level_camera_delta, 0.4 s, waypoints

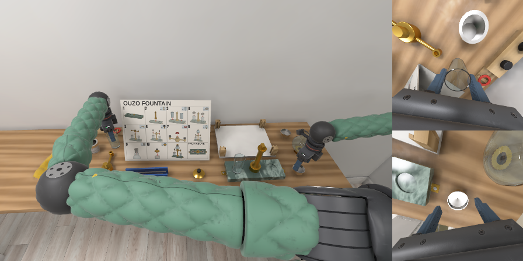R 513 755 568, 0 100 0, 83 0 56, 78. L -408 735 716, 0 100 0, -44 0 90, 52. Base. Camera 816, 2 69 72, 100 -2 0

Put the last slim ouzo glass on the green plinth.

R586462511500473500500 L523370453500500500496 B500500500
